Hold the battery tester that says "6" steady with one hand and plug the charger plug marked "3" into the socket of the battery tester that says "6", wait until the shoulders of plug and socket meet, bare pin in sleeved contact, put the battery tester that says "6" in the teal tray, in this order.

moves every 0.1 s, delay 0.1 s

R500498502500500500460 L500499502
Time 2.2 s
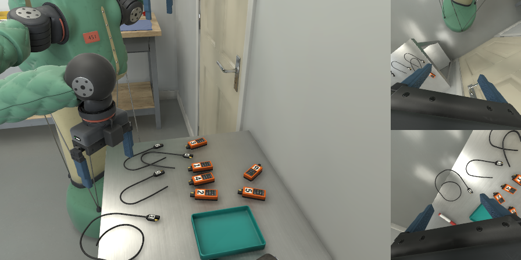C533 R447606373500600500556500583110e326584391 L462559533500600500556500583110e491460649

R503499504500501500460
R509501506501503500460
R519505512503507500463
R531509519505512501500
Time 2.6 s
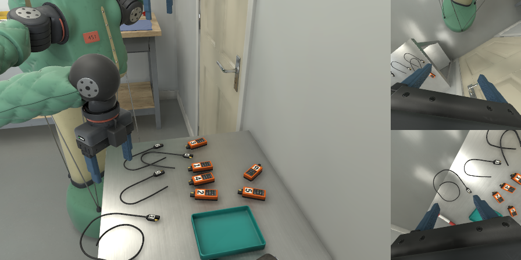C533 R451607375500600502560498580064e330585390 L462559533500600500556500583110e491460649

R539511524506516501500e538503498
R543510526506518501500e540501499
R543508526506519500500e541507501
R543509526507519500500e544513503
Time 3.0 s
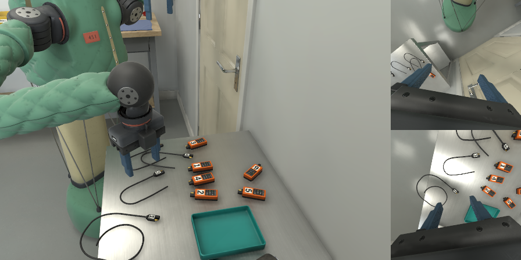C533 R468612385500599511578493562064e346587390 L462559533500600500556500583110e491460648

R540508524507518501500
R541507525507519501500
R541507525506519500500 L499499501
R540506524506519500500
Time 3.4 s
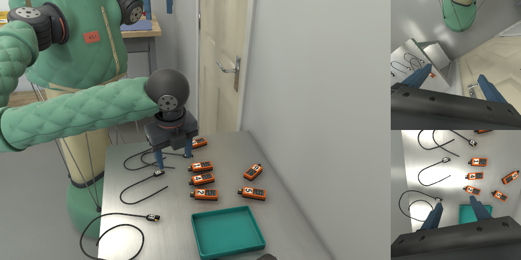C533 R486616395503598521592489538064e361592392 L462559533500600500556500583110e491460648

R539506523507518500500
R538506523507519500500
R537507521507519500500
R536507521507519501500
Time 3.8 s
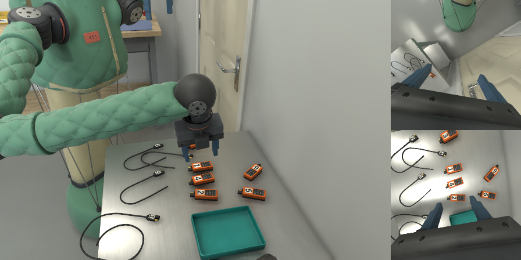C533 R502619403509595529599487510064e374596395 L462559533500600500556500583110e491460648

R535507521507518501500
R535507520507518500500
R534509520506519500500
R532509518506519500500
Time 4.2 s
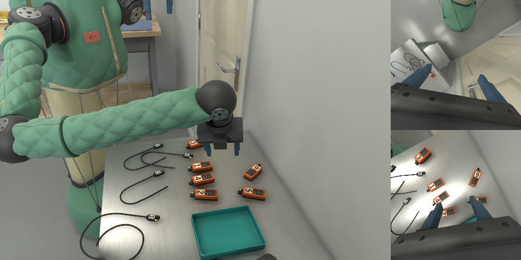C533 R517624411517592535598489482064e385601399 L462559533500600500556500583110e491460648

R530510518507519500500
R530511517507519500500
R528514516506518500500
R526515515506518500500
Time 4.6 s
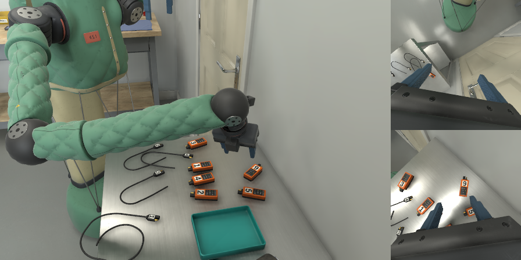C533 R530629418526589538589493455064e392606403 L462559533500600500556500583110e491460648

R520516511506517501500
R516515510506515500500
R511515507504512500500
R507514504503510500500
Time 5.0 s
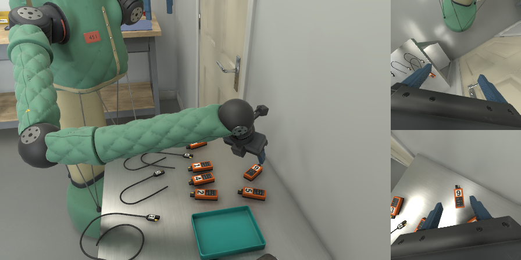C533 R537636421534586539577499437064e394611405 L462559533500600500556500583110e491460648

R504511503502507500500
R502510502
R501505502
hold
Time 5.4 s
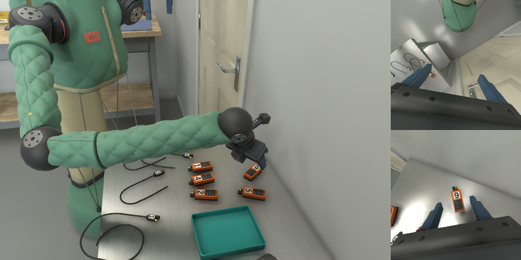C533 R539641422536585539573500432064e394614406 L462559533500600500556500583110e491460648

hold
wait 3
R499496502
hold
hold
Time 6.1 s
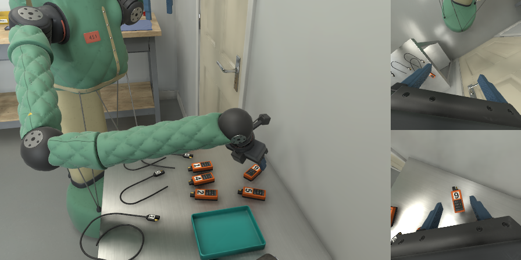C533 R539641422536585538573500432064e394613406 L462559533500600500556500583110e491460648

hold
R501504503500500500486
R504511505
R505514506
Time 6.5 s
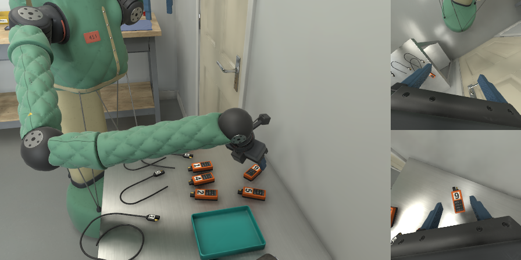C533 R539643423536585539573500432058e394614407 L462559533500600500556500583110e491460648

R505513506501500500500
R503512504
R501510503
R500508502
